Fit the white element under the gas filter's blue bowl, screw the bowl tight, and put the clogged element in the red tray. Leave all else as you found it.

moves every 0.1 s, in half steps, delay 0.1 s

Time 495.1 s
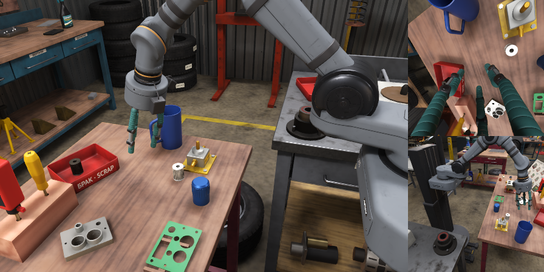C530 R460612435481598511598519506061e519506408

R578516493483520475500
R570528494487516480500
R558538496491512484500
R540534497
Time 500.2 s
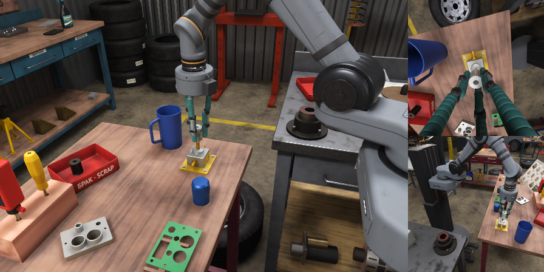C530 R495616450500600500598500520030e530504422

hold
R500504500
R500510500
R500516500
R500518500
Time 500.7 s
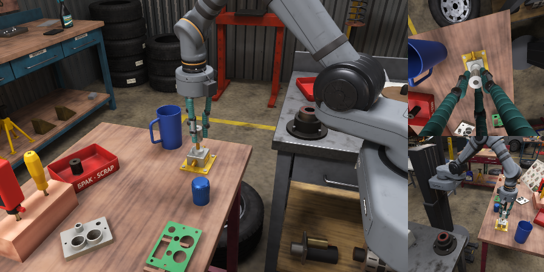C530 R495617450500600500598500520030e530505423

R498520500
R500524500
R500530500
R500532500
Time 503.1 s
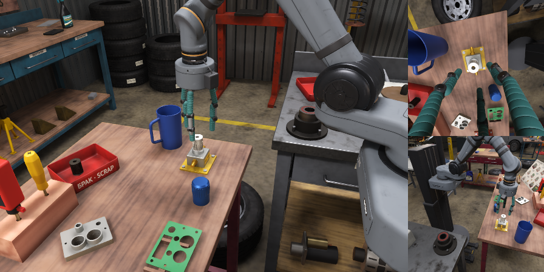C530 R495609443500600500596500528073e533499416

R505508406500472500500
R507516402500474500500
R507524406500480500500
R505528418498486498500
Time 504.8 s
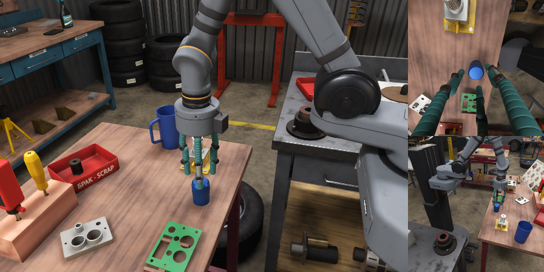C530 R498624409500600500586500551060e524500401

R500554500
R500542500
R500526500
R500510500
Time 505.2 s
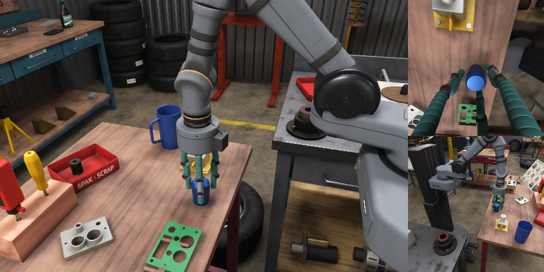C530 R498635409501600500586500551060e517506403

hold
hold
R500500500500500500478
hold
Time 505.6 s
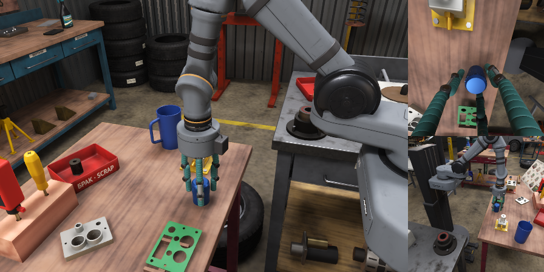C530 R498635409500600500586500551060e517506403

hold
hold
hold
hold
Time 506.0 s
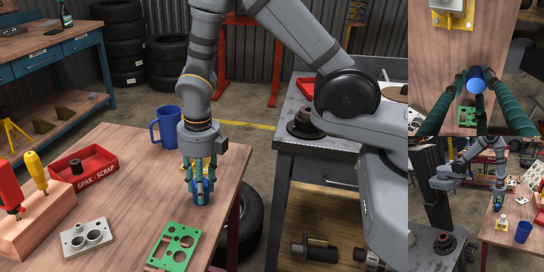C530 R498635409500600500586500551044e517506403

hold
R500500500500500500493
hold
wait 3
R500490500
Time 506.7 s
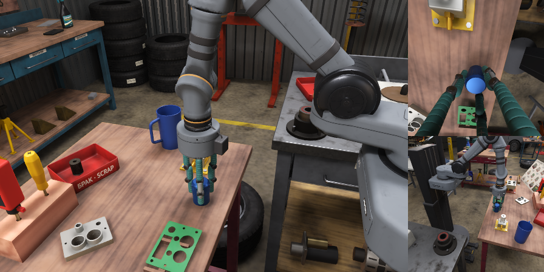C530 R498635409500600500586500551043e517506403

R500476500
R502454500
R502434500
R500416502
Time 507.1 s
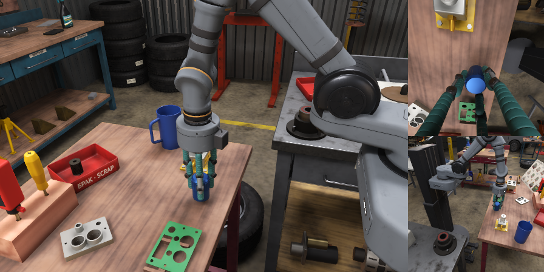C530 R498628409500600500586500550043e524499401

R498408506
R499420520500504500500
R497438540500508500500
R496458564500510498500
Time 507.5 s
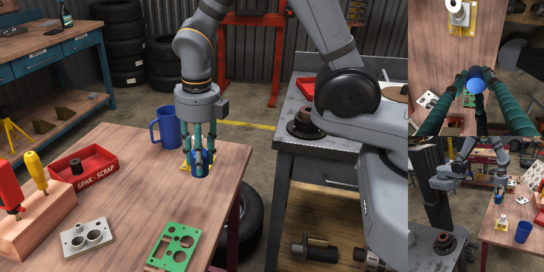C530 R497610412499600500587500549043e536492399

R495476584500512498500
R493488596500516500500
R493492600500516502500
R493494596500514502500
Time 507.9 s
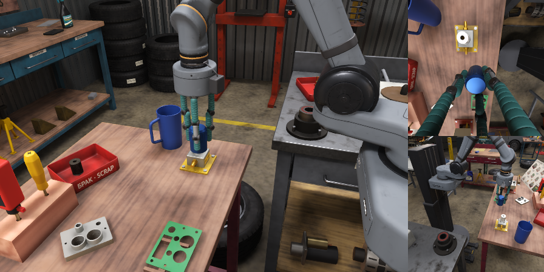C530 R496604431501600499592500539043e537495411

R495498588502514500500
R494510568502512500500
R496522546502508502500
R499524524
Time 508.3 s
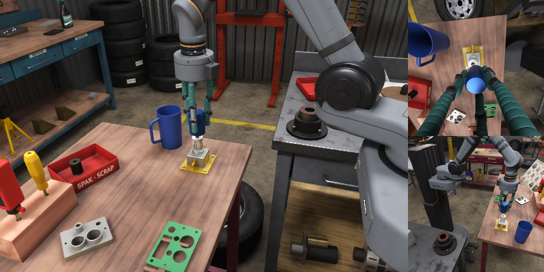C530 R495606448500600499595500531043e534500420

R500520508
R500512500
hold
hold
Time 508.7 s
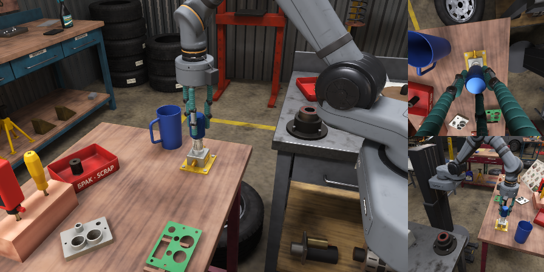C530 R495609450500600500595500530043e534501421

hold
R500504500500498500500
R500510500500494500500
R500522500500488500500
R500530500500484500500
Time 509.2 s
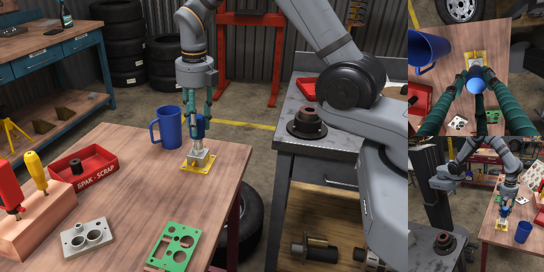C530 R495611450500600500594500533043e533502422

R500534500500480500500
R500534500500480500500
R500526500500486500500
R500518500500492500500
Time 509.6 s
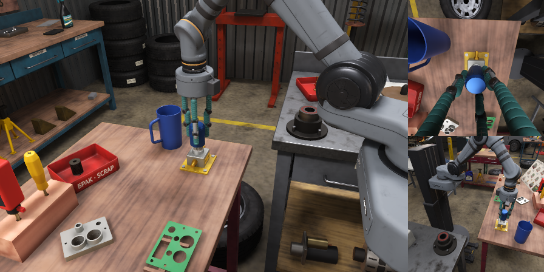C530 R495619450500600500589500546043e530506424

R500514500500496500500
R500514500
R500514500
R500512500
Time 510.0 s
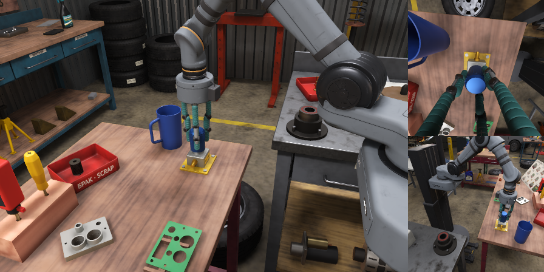C530 R495622450500600500587500548043e529507425

hold
hold
R500504500500522500500
R500504500500548500500
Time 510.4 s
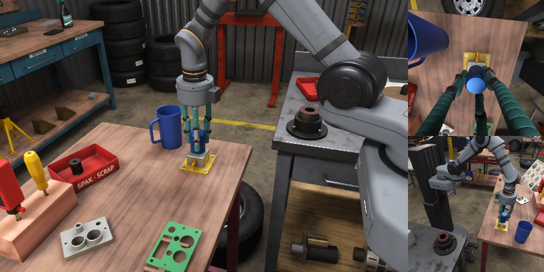C530 R495623450500600500589500546043e529508426

R500504500500574500500
R500504500500596500500e490500488
R500504500500606500500
R500504500500608500500
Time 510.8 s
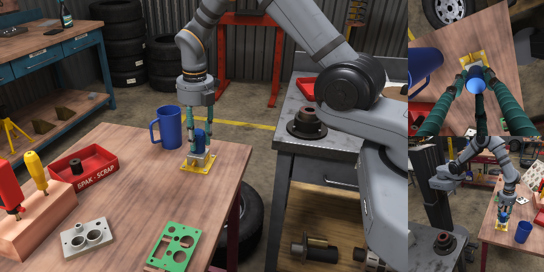C530 R495623450500600500599500487043e527507424

R500504500500610500500
R500504500500610500500
R500504500500608500500
R500504500500608500500
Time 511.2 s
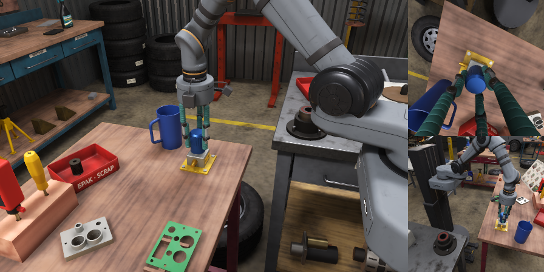C530 R495623450500600500558500418043e526508422

R500504500498608500500
R500504500498608500500
R500504500500608500500
R500504500500610500500
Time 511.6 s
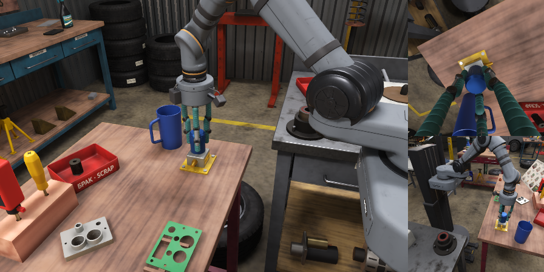C530 R495623450500600500480500402043e525508420

R500504500500608502500
R500504500500608502500
R500504500498608500500
R500504500500608502500
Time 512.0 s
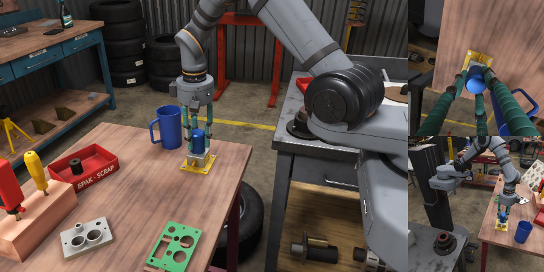C530 R495623450500600500421500439043e525509419

R500504500500608502500
R500504500498608502500
R500504500500610502500
R500504500500610502500
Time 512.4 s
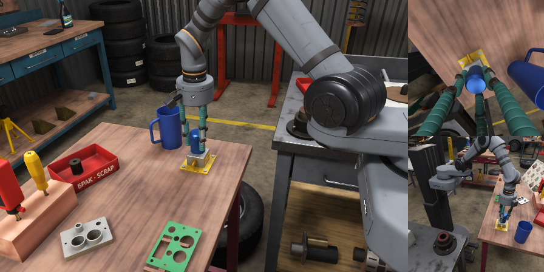C530 R495623450500600500404500527043e524510417

R500504500500608502500
R500504500500608502500
R500504500500608502500
R502504500500608502500
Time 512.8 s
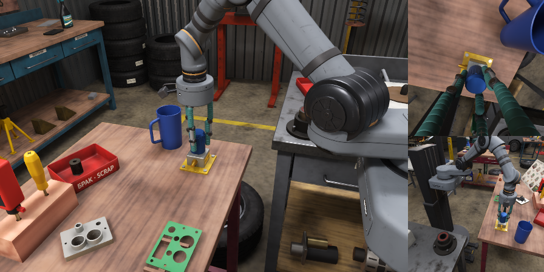C530 R495623450500600500454500589043e524512415

R502504500500608502500
R502504500500610502500
R502504500500610502500
R502504500500606502500
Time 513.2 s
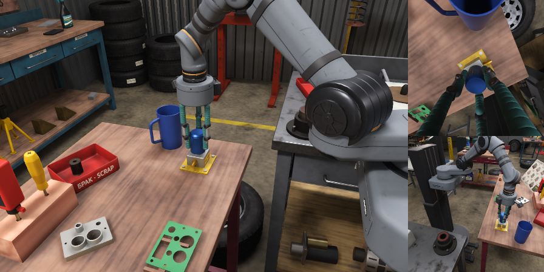C530 R495623450500600500524500597043e524513414

R502504500500584502500
R502504500500560502500
R502504500500534500500
hold
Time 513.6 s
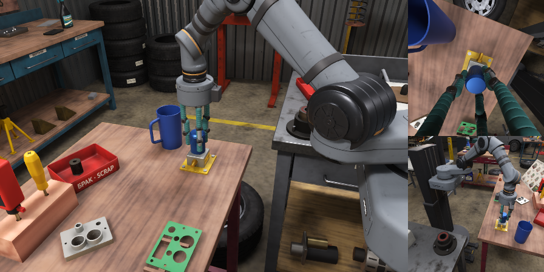C530 R495623450500600500579500562043e524515412

hold
R500500500
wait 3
R500502500500498500510
R500504500500494500500
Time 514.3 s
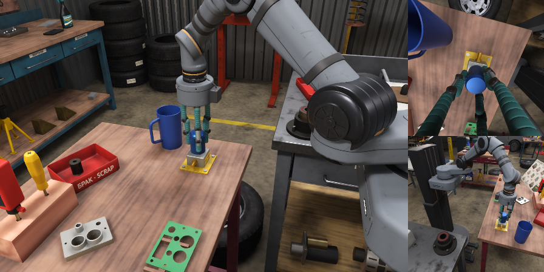C530 R495623450500600500580500560043e524515412

R500504500500478500500
R500500500500456500500
R500500500500428500500
R500500500500406500500
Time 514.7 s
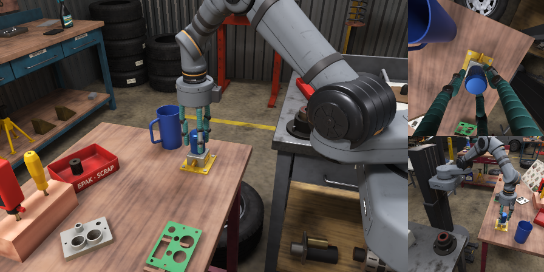C530 R495624450500600500562500578054e524514413

R500500500500394500500
R500500502500392500500
R500500500500394500500
R500500500500394500500
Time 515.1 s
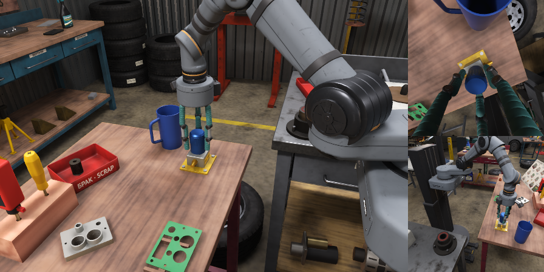C530 R495624450500600500487500599054e524512415

R500500500500392500500
R500500500500394500500
R500500500500394500500
R500500500500392500500
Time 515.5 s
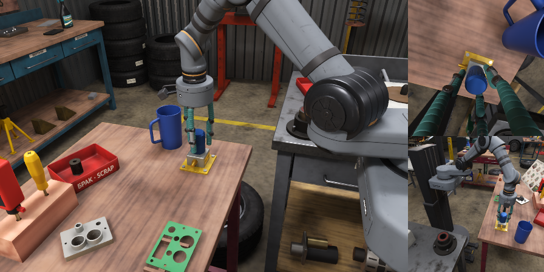C530 R495624450500600500419500559054e524511417

R500500500498392500500
R500500500498394500500
R500500500500394500500
R500500500500392500500
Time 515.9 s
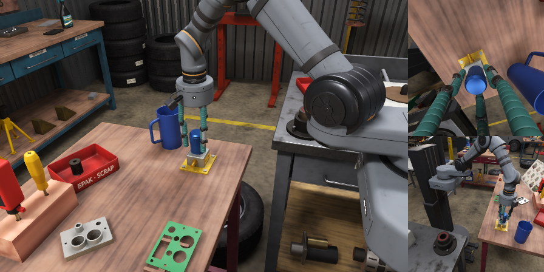C530 R495624450500600500402500481054e524510419

R500500500500392500500
R500500500500394500500
R500500500500394500500
R500500500500394500500
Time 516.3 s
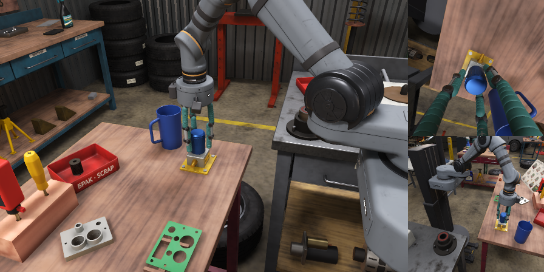C530 R495624450500600500448500415054e525509420

R500500500500394500500
R500500502500392500500
R500500502500392500500
R500500500500394500500
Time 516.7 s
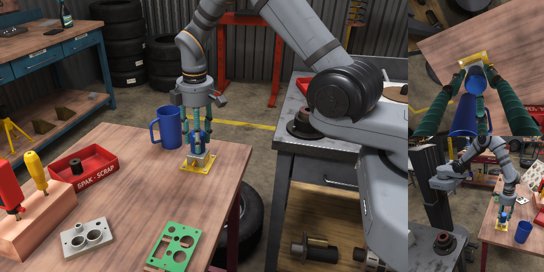C530 R495624451500600501527501404054e526508422

R500500498500394500500
R500500500500394500500
R500500500500394500500
R500500500500392500500
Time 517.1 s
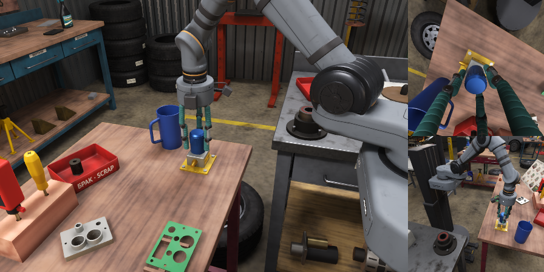C530 R495623450500600500589500454054e527508424

R500500500500392500500
R500500500500398500484
R500500500500418500500
R500500500500444500500
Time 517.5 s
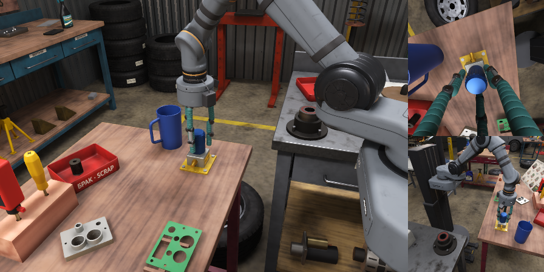C530 R495623450500600500595500530052e528508426

R500500500500490500500
R498500500500536500500
R498500500500574500500
R498500500500598500493
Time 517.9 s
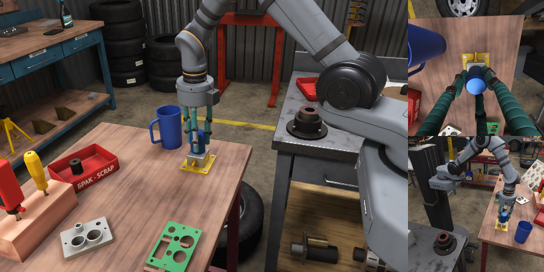C530 R495623450500600500597500526044e528508425

R498500500500606500500
R498500500500606500500
R498500500500608500500
R498500500500608500500
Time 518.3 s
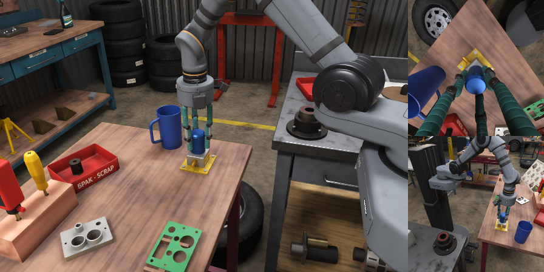C530 R495624450500600500586500448043e527508424

R498500500500606500500
R498500500500606500500
R498500500500608500500
R498500500498608500500
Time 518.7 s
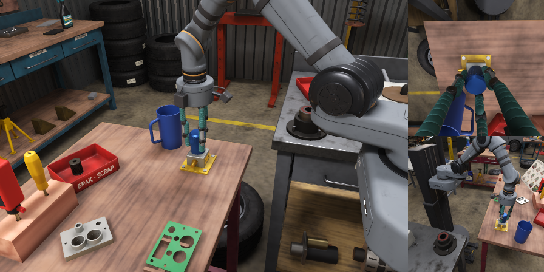C530 R495624450500600500520500402043e526508422

R500500500498606502500
R500500500500606502500
R500500500500608500500
R500500500500608502500
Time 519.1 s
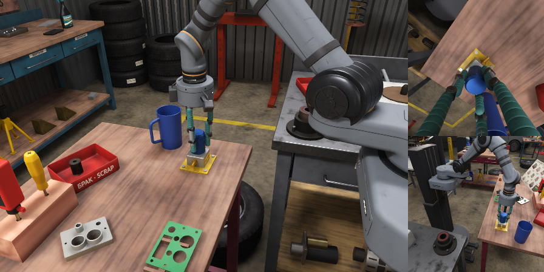C530 R495624450500600500442500418043e525509421

R500500500500606502500
R500500500500606502500
R500500500500608502500
R500500500500608502500
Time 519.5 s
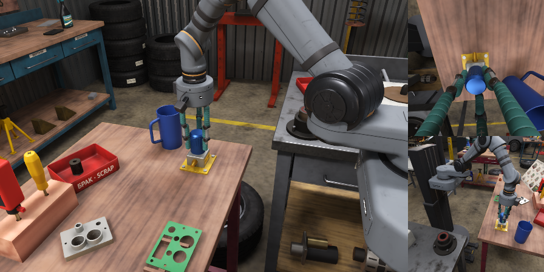C530 R495624450501600500401501487043e524510419

R500500500500606502500e498510486
R500500500500606502500
R500500500500608502500
R500500500500606502500
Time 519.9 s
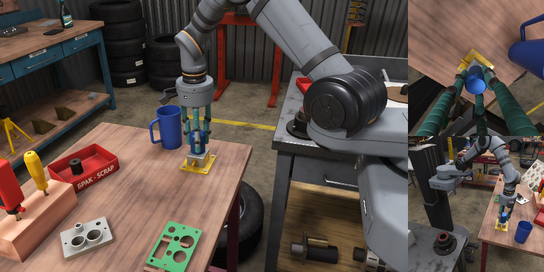C530 R495624450500600500417500556043e524511417

R500500500500606502500
R500500500500606500500
R500500500500608500500
R500500500500608500500
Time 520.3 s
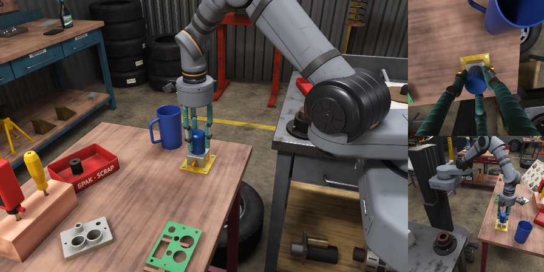C530 R495624450500600500494500600043e524513415

R500500500500606500500
R500500500500602500500
R500500500500584500500
R500500500500560500500
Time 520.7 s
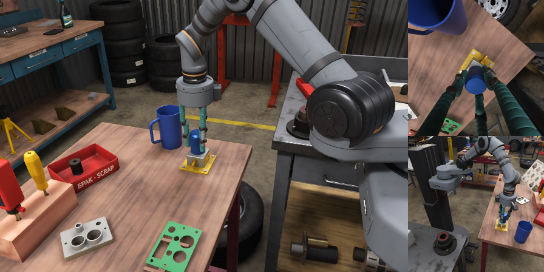C530 R495624450500600500566500575043e524515413

R500500500500530500500
R500500500500510500500
hold
hold
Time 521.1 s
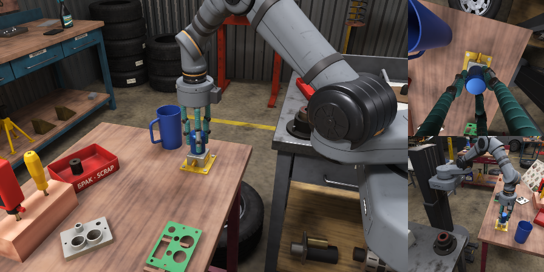C530 R495624450500600500580500559043e524515413

R500500500500496500510
R500500500500492500500
R500500500500478500500
R500500500500456500500
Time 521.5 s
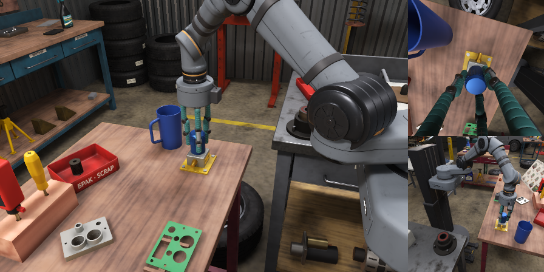C530 R495624450500600500577500563051e524515413

R500500500500428500500
R500500500500404500500
R500500500500394500500
R500500500500394500500
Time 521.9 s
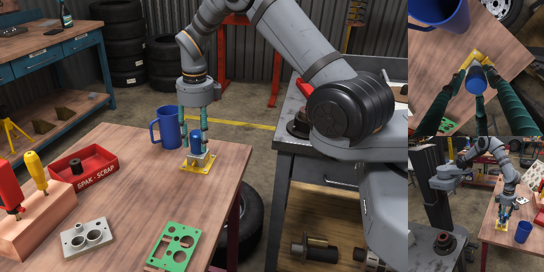C530 R495624450500600500528500596054e524513414

R500500500500394500500
R500500500500392500500
R500500500500392500500
R500500500500394500500
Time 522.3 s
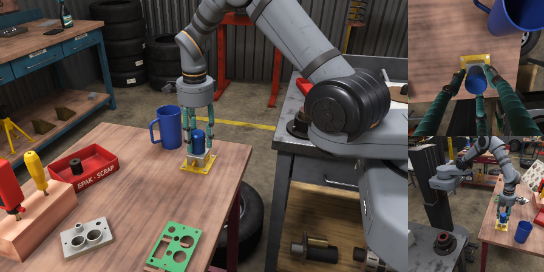C530 R495624450500600500449500586054e524512416

R500500500500394500500
R500500500500394500500
R500500500498394500500
R500500502498392500500
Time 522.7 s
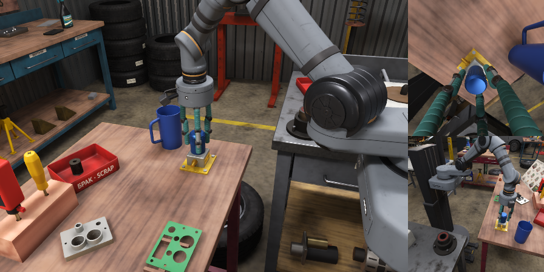C530 R495624450500600500402500521054e524510418

R500500502500392500500
R500500500500394500500
R500500498500394500500
R500500500500394500500
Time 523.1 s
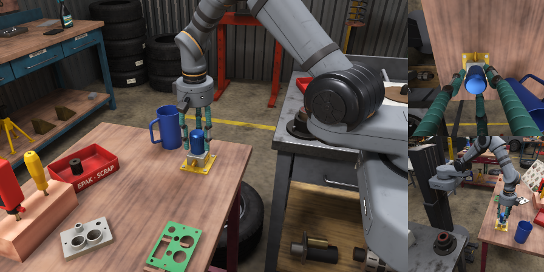C530 R495624450500600500418500443054e524509420

R500500500500392500500
R500500500500392500500
R500500500500394500500
R500500500500394500500
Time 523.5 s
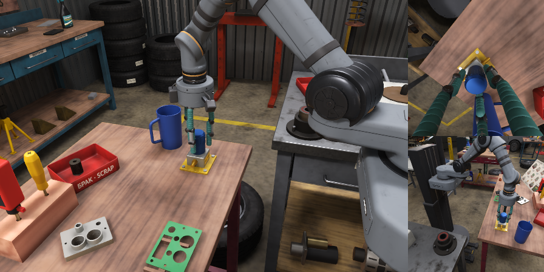C530 R495624450500600501486501401054e525508421

R500500500500394500500
R500500500500392500500
R500500500500392500500
R500500500500394500500
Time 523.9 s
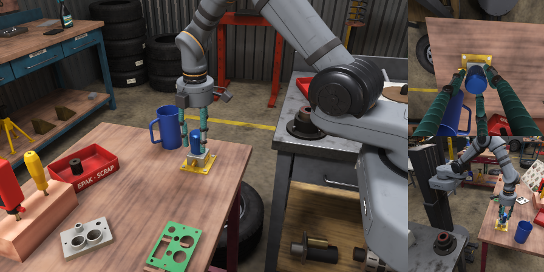C530 R495624450500600500563501422054e526508423

R500500500500394500500
R500500500500392498500
R500500500500394500500
R498500500500398500484
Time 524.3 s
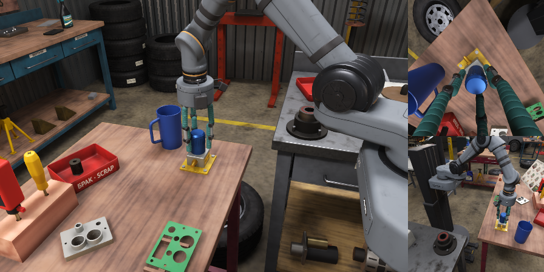C530 R495624450500600500600500494054e528508425

R500500500500416500500
R500500500500444500500
R500500500500492500500
R498500502500536500500
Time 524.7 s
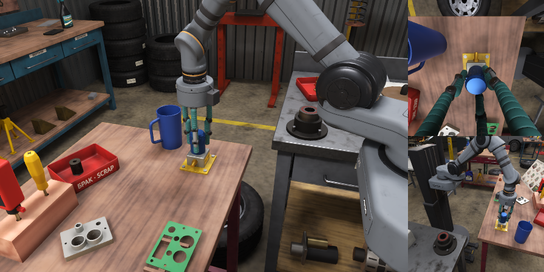C530 R495624450500600500590500544044e528508426

R498500502500574500500
R498500502500598500493
R498500502500606500504
R500500500500608500500
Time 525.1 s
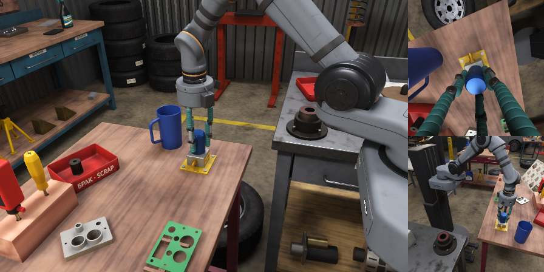C530 R495624450500600500599500487043e527508425

R500500500500608500500
R500500500500606500500
R500500500500606500500
R500500500500608500500
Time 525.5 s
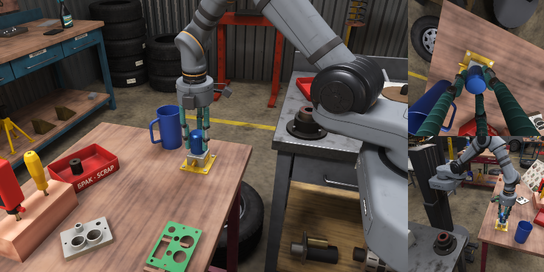C530 R495624450500600500558500419043e526508423

R500500500500608500500
R500500500500606500500
R500500500500606500500
R500500500500608500500
